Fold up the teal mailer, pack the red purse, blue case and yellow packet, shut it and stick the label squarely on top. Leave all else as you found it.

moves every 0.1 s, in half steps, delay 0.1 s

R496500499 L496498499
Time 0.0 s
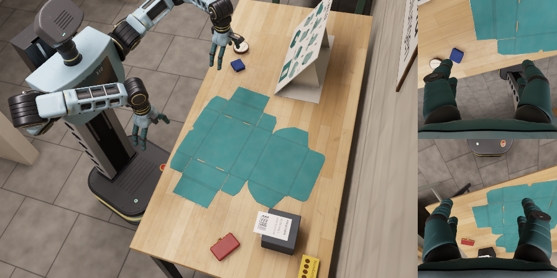C557 R417776435500600500558500581112t519434631i519566631m481566631r481434631e347703410 L484776522500600500441500419112t519566631i519434631m481434631r481566631e438739580

R498494499 L496492499
R498480499e502484501 L496480499e501480498
R498460499e502466501 L497460501e501464498
R496442501e500450500 L497442501e501448498
R496436501e500444500 L496436501e501442496
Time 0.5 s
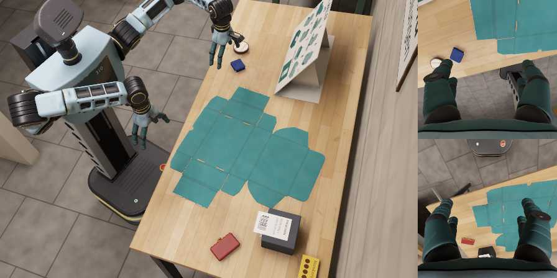C557 R417771435500600500558500581112t519434631i519566631m481566631r481434631e346699410 L484771522500600500441500419112t519566631i519434631m481434631r481566631e438735580

R496436501e500444500 L496436499e501440496
R496442499e502444501 L496440499e501442496
R498446499e502446501 L498444499e501442498
R498454499e504448499 L498454499e500448500
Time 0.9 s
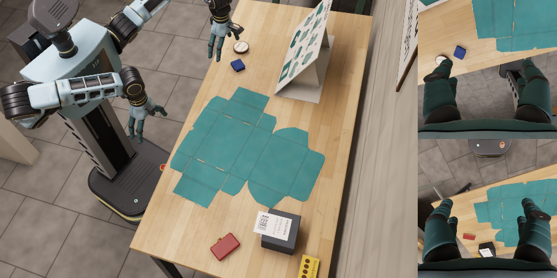C557 R417762435500600500558500581112t519434631i519566631m481566631r481434631e346690410 L484762522500600500441500419112t519566631i519434631m481434631r481566631e438725580

Re504460499 L498470499e500460500
hold
R496496499
hold
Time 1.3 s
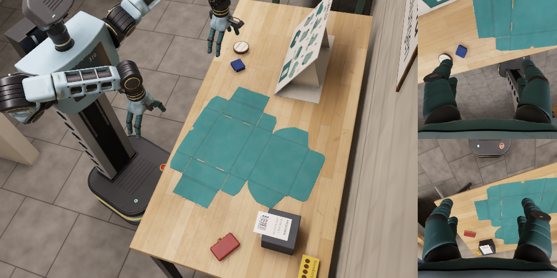C557 R417757435500600500558500581112t519434631i519566631m481566631r481434631e347685410 L484758522500600500441500419112t519566631i519434631m481434631r481566631e438721580

L496496501
hold
hold
B502502501
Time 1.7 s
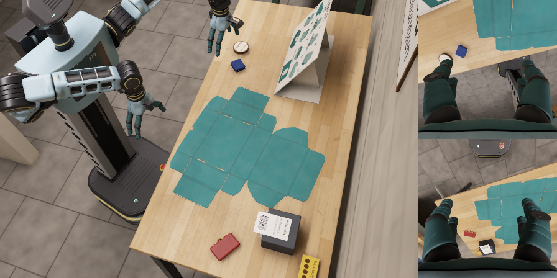C557 R417757435500600500558500581112t519434631i519566631m481566631r481434631e347685410 L484757522500600500441500419112t519566631i519434631m481434631r481566631e438721580

B509511506
B519523514
B528534521
B533542526
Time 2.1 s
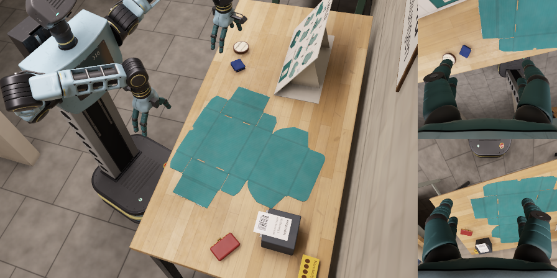C557 R432757441500600500555500584112t519434631i519566631m481566631r481434631e360685413 L495757532500600501445501416112t519566631i519434631m481434631r481566631e446720586

B536545527
B535544526
B530537522
B521527517
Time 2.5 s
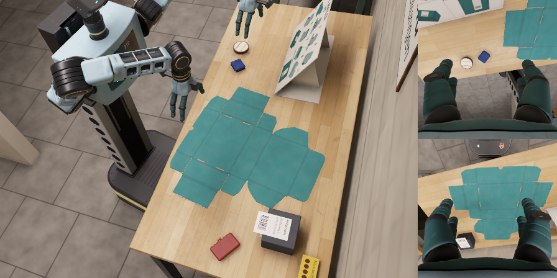C557 R457758454499600499549501587112t519434631i519566631m481566631r481434631e388685421 L514758549499600500451500413112t519566631i519434631m481434631r481566631e461721601

B511514509
hold
hold
hold
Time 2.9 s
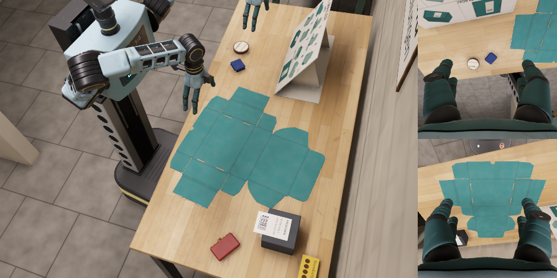C557 R460757456500600500548500588112t519434631i519566631m481566631r481434631e393685423 L516757551500600501452500412112t519566631i519434631m481434631r481566631e464721604

hold
hold
hold
hold
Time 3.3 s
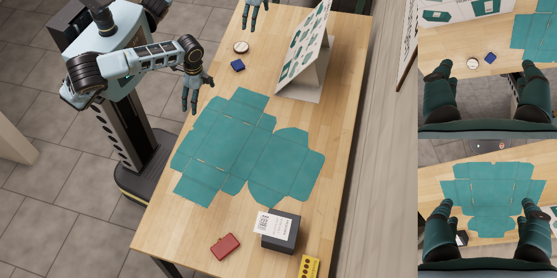C557 R461757457499600500548501588112t519434631i519566631m481566631r481434631e394685423 L517758552499600500452500412112t519566631i519434631m481434631r481566631e464721604

hold
hold
hold
hold
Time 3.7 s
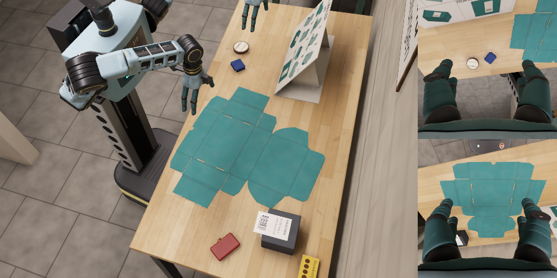C557 R461757457500600500548500588112t519434631i519566631m481566631r481434631e394685423 L516757552500600500452500412112t519566631i519434631m481434631r481566631e464721604

hold
L496502492497500501500
L493508477491502501500
L489522452480502504500
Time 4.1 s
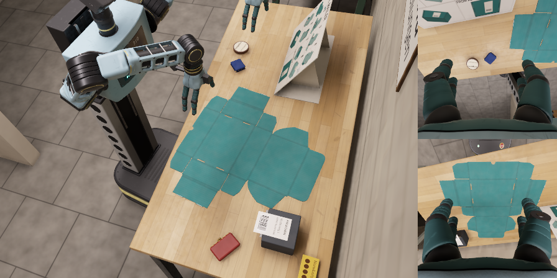C557 R461757457500600500548500588112t519434631i519566631m481566631r481434631e394685423 L516758551499600499452499412112t519566631i519434631m481434631r481566631e464721604

L486534425468502508500
L478544397455500514500
L470548371443496518500
L461544349430488524500
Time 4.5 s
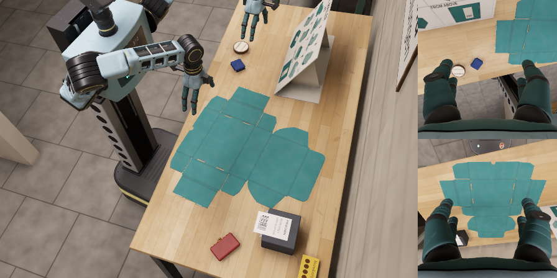C557 R461757457500600500548500588112t519434631i519566631m481566631r481434631e394685423 L513765533491596474453473416112t519566631i519434631m481434631r481566631e465722603

L456538334419478531500
L456524326412464541500
L466512329408448551500
L485500342409432562500e511550499
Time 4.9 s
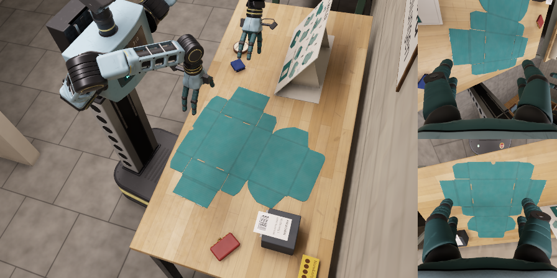C557 R461757457500600500548500588112t519434631i519566631m481566631r481434631e394685423 L506769504482571432480429432112t519566631i519434631m481434631r481566631e468727602

L512500369414414572500e508556501
L543512401423398581500e502556507
L573538443435382590500e499554508
L593568483449370599500
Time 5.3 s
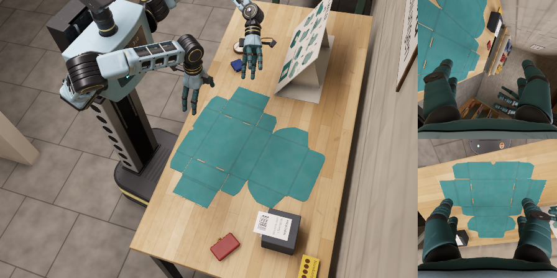C557 R461757457500600500548500588112t519434631i519566631m481566631r481434631e394685423 L512770488500535406536413467112t519566631i519434631m481434631r481566631e469735602

L597588519460362609500
L583592541472364617500e495544502
L552590552480374620500e499534497
L510590552490390621500e499532497
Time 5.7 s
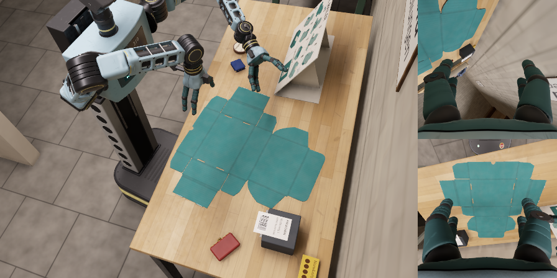C557 R461757457500600500548500588112t519434631i519566631m481566631r481434631e394685423 L527782491547533418583452529112t519566631i519434631m481434631r481566631e468742602

L463596551500408623500e499530496
L420600548511424622500e499530496
L382594546518440618500e499526496
L354582543525456612500e499524496
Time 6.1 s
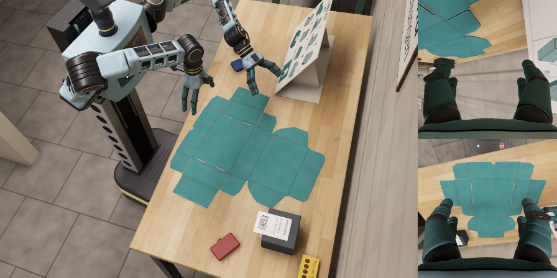C557 R461757457500600500548500588112t519434631i519566631m481566631r481434631e394685423 L519799500547568443574506567112t519566631i519434631m481434631r481566631e468747602

L338562539530470603500e501518496
L336542539529482595500e499516496
L346522536528490584500e499518497
L364506533524498570500e497520497
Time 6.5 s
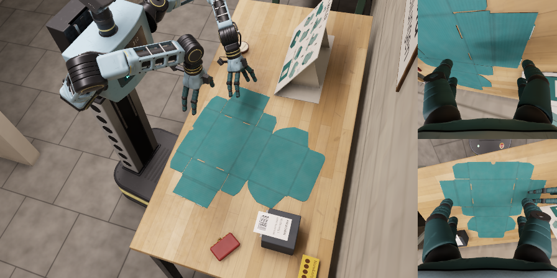C557 R461757457500600500548500588112t519434631i519566631m481566631r481434631e394685423 L494808507511591460553529580112t519566631i519434631m481434631r481566631e467749602

L388498529521502556500
L416494522515504541500
L446494515512502527500
hold
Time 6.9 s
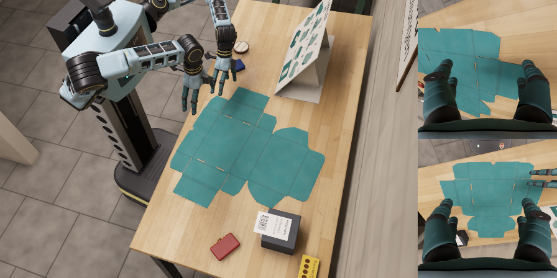C557 R461757457500600500548500588112t519434631i519566631m481566631r481434631e394685423 L479807511487594469546534582112t519566631i519434631m481434631r481566631e467751602

hold
L494498500
hold
hold
hold
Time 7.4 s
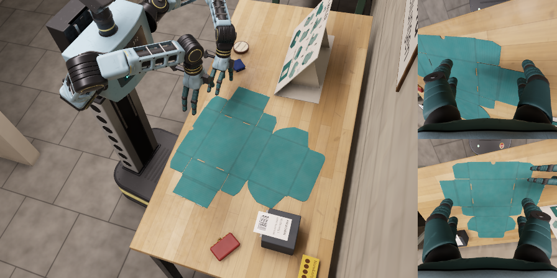C557 R461757457500600500548500588112t519434631i519566631m481566631r481434631e394685423 L477807512484594470545534583112t519566631i519434631m481434631r481566631e467751602

hold
hold
L496498499
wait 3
R497500503503498499500
R498504518511492499500
R498510544527484497500e508516482
R501514577549472494500e513528469
R502510611570462488500e516542453
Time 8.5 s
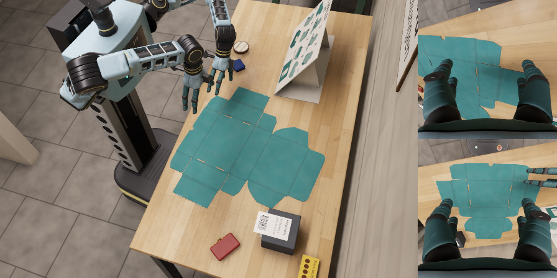C557 R461758461500600508543493590112t519434631i519566631m481566631r481434631e395687421 L477807512484594470545534583112t519566631i519434631m481434631r481566631e467751602

R505492637592456479500e519560439
R513464651610456464500e517576426
R526428645621468449500e512594415
R547392614627488434500e506610409
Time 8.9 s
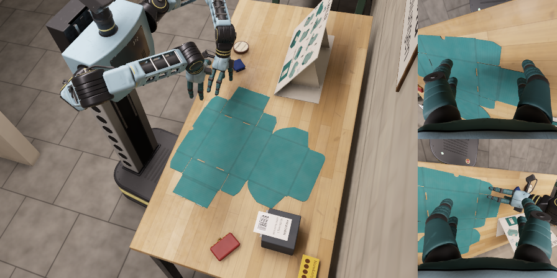C557 R463757484504584555517446582112t519434631i519566631m481566631r481434631e398697411 L477807512484594470545534583112t519566631i519434631m481434631r481566631e467751602

R574368562622514422500e495626405
R601366490610546420500e481638407
R621394413586578428500e466644414
R628448339559604446500e445650420
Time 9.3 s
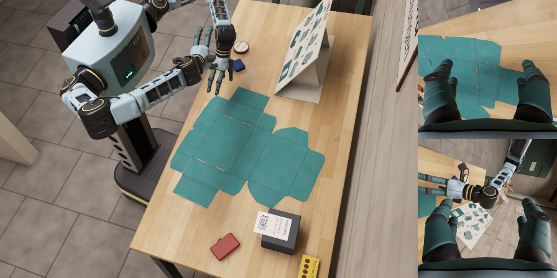C557 R479733493540519590485405526112t519434631i519566631m481566631r481434631e396716397 L477807512484594470545534583112t519566631i519434631m481434631r481566631e467751602

R613524283524618472500e429650431
R579606254492618506500e415644445 Le501504498
R524678252466602537500e402630458
R463728276448578565500e392610469
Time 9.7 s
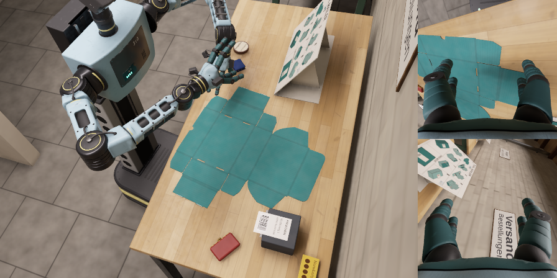C557 R495742457586510550494404528112t519434631i519566631m481566631r481434631e384738387 L477807511484594470545534583112t519566631i519434631m481434631r481566631e467751602

R402754314438546587500e390592481
R347750360437514597500e389566489
R308728406444486601500e397550498
R289690444455464599500e406532501
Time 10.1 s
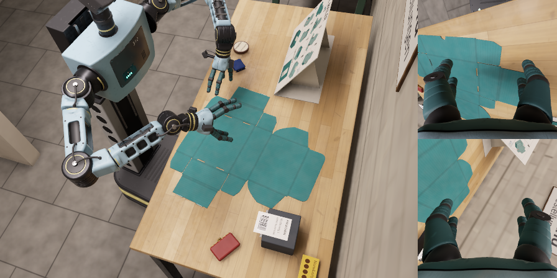C557 R481777431580555523538423551112t519434631i519566631m481566631r481434631e366750384 L477807511484594470545534583112t519566631i519434631m481434631r481566631e467752602

R287650473469452591500e420518504
R300610490481446578500e435504505
R326574501492448565500e447500505
R361546505498456550500e462502506
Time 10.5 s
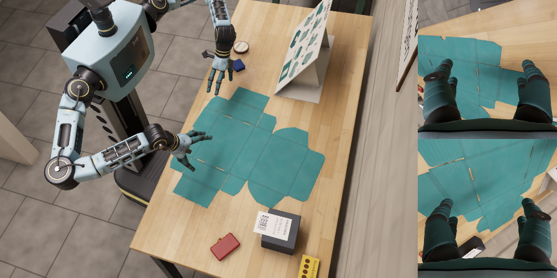C557 R444804426535590526551458575112t519434631i519566631m481566631r481434631e353752385 L477807511484594470545534583112t519566631i519434631m481434631r481566631e467752602

R401526506500468536500e480498504
R441512505501480522500e490504503
Re497504501
hold
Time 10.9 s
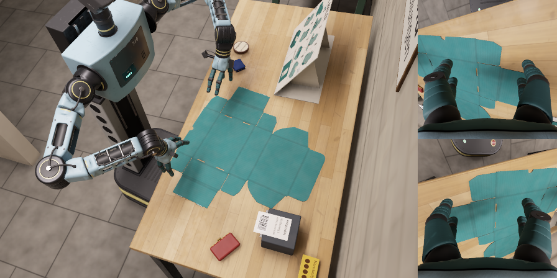C557 R431807427517594530545465582112t519434631i519566631m481566631r481434631e349752386 L477807511484594470545534583112t519566631i519434631m481434631r481566631e467752602

hold
R497500501
hold
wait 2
R497498501
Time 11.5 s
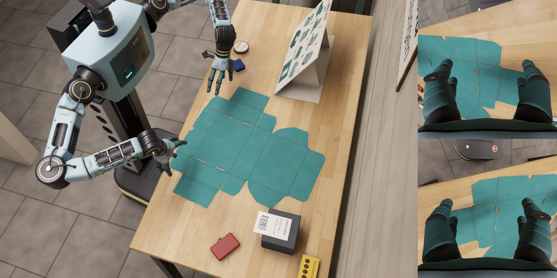C557 R431807427516594530545466582112t519434631i519566631m481566631r481434631e349752386 L477807511484594470545534583112t519566631i519434631m481434631r481566631e467752602

hold
hold
hold
hold
R497500501
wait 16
R497508501t500505500i500495500m500495500r500505500 L497508501t500495500i500505500m500505500r500495500
R497516501t500508503i500488504m500488504r500512504 L497516501t500492503i500513504m500513504r500487504
R497522501t500504500i500496500m500496500r500504500 L497522501t500496500i500504500m500504500r500496500
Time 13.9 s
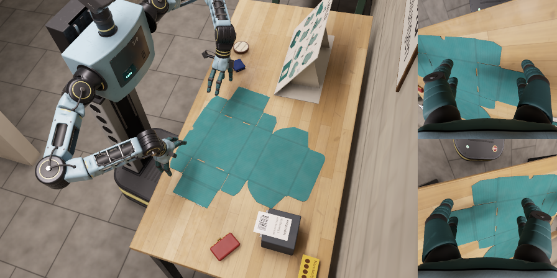C557 R431809427516594530545466582104t519439632i519560633m481560633r481440633e349752386 L477809511484594470545534583104t519561632i519441633m481441633r481560633e467752602

R499526502t500509499i500492499m500492499r500508499 L499524502t500491499i500508499m500508499r500492499
R499526502t500504500i500493501m500493501r500507501 L500526500t500496500i500507501m500507501r500493501
R497526501t500516502i500475502m500475502r500525502 L498526499t500484502i500526502m500526502r500474502
R497526501t500506499i500495499m500495499r500505499 L498526499t500497499i500505499m500505499r500495499
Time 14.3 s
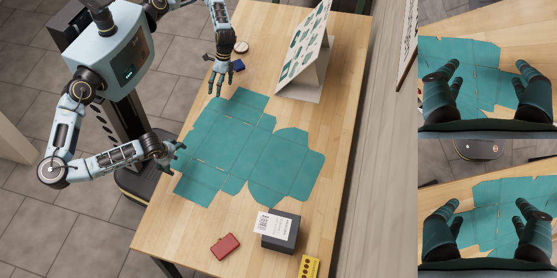C557 R431813427516594530545466582080t519450633i519546634m481546634r481454634e349754386 L477813511484594470545534583080t519550633i519454634m481454634r481546634e467753602

R497526501t500502500i500499500m500499500r500501500 L497526501t500493499i500504498m500504498r500496498
R497526501t500513499i500482498m500482498r500518498 L497526501t500495496i500501494m500501494r500499494
R497526501t500505498i500497497m500497497r500503497 L499526502498502499500t500495500i500506499m500506499r500494499
R497526501t500507492i500496493m500496493r500504493 L499526502t500481499i500528497m500528497r500471497
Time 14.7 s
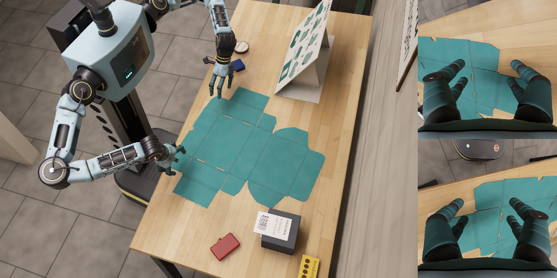C557 R431817427516594530545466582062t519459632i519537633m481537633r481463633e350755386 L477817511484594470545534583072t519545630i519457630m481457630r481543630e467755601

R497526501t500511482i500493481m500493481r500507481 L499526502t500495494i500507489m500507489r500493489
R499526502t500512493i500489497m500489497r500511497 L497526501500500500500t500489483i500508483m500508483r500492483
R497526501t500498499i500501495m500501495r500499495 L497526501t500495494i500499499m500499499r500501499
R497526501t500503494i500493489m500493489r500507489 L498526499t500504498i500494497m500494497r500506497
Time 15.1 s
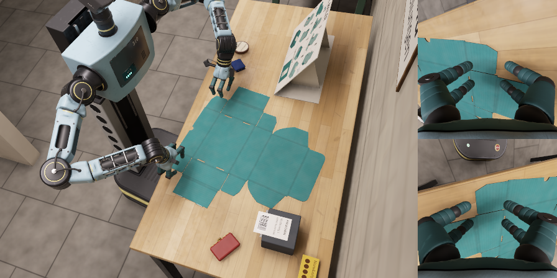C557 R431821427516594530545466582048t519468622i519532624m481532624r481468624e350757387 L477821511483594470545534582046t519532620i519469620m481469620r481530620e467756601

R498526499t500506489 L500526500t500494491i500505490m500505490r500495490
R497526501t500509488i500492488m500492488r500508488 L500526500i500506487m500505487r500495487
R499528502t500507493i500494493m500494493r500506493 L497528501t500492489m500507489r500493489
R499530504t500505498i500493496m500493496r500507496 L498530499t500498498i500502499m500502499r500498499
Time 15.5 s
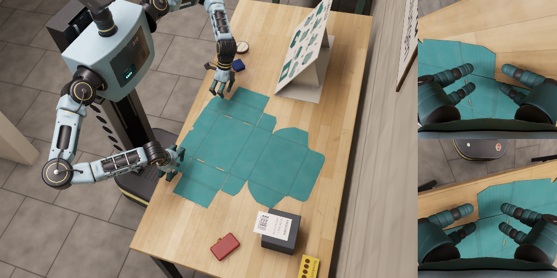C557 R431826427516594530545466582034t519475610i519525610m481525610r481475610e350758387 L477826511483594470545534582036t519526611i519474611m481474611r481526611e467758600

R501534504t500502498i500499498m500499498r500501498 L496534499t500493496i500511494m500512494r500489494
R501536504t500506497i500492496m500492496r500508496 L497536497t500498498i500502498m500503498r500498498
R501536504t500500499i500501500m500501500r500499500 L495536496i500500498m500500498
R501526504 L497526497t500501500i500498500m500497500r500502500
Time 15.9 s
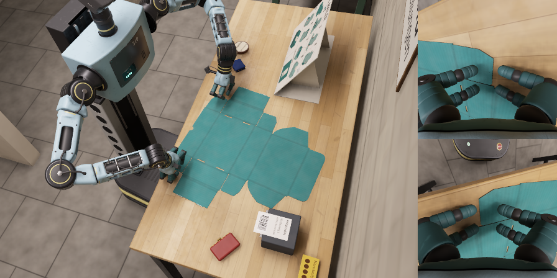C557 R431832428516594530545466582026t519479608i519520608m481520608r481480608e351761388 L477832511483594470545534582030t519523609i519477609m481478609r481523609e467760599

Li500499500
hold
Rt500498502 Lr500501501
Rr500497502
Rt500498503
